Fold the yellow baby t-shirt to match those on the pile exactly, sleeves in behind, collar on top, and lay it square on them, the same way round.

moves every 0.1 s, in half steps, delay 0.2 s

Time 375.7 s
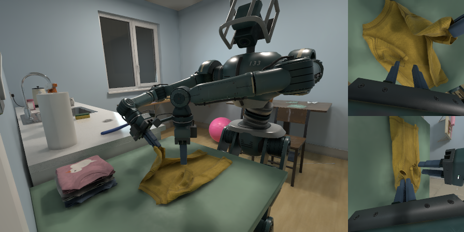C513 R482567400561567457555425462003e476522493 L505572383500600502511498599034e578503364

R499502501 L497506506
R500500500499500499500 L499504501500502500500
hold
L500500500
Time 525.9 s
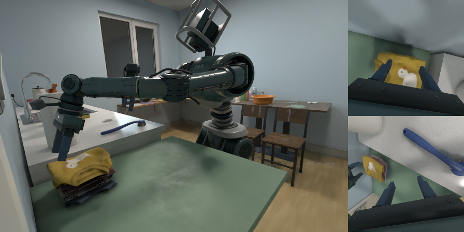C513 R440537455489589455521546586059e448528543 L410555368473593474430500571072e500507381

L502490501
L502494501
hold
hold
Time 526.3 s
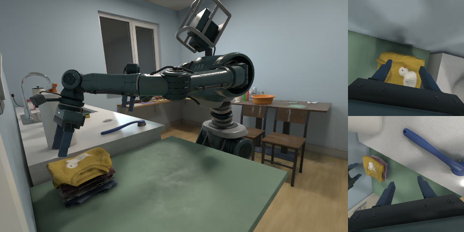C513 R440537455489589455521546586059e448528543 L411552368473593474430500571072e500506380

hold
L499500497500500500482
hold
L499500497
L497500497497500501500
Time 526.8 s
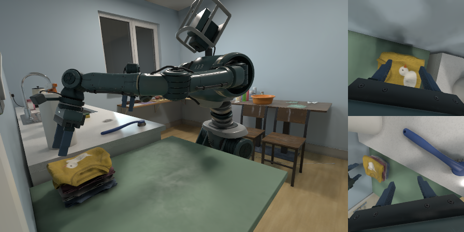C513 R440537455489589455521546586059e448528543 L411551368473593474430500571070e501506380

L494502493497500503500
L493502491497500503500
L494504489497500503500
L494504489497500503500
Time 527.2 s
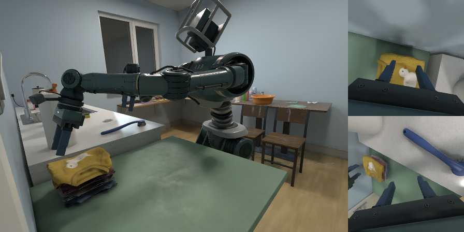C513 R440537455489589455521546586059e448528543 L410551367472592472430500571054e500506380

L494504489497500503500
L493504491497500503500
L493506491496500505500
L495506491496500505500
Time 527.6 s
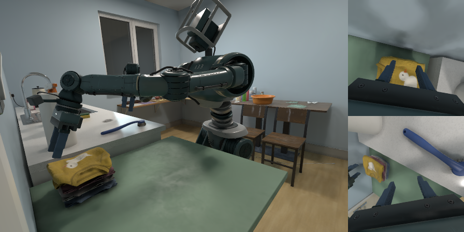C513 R440537455489589455521546586059e448528543 L409552364470591470430500571054e500506380

L495506490497500503500
L495506490497500503500
L493508491497500503500
L495508491496500505500
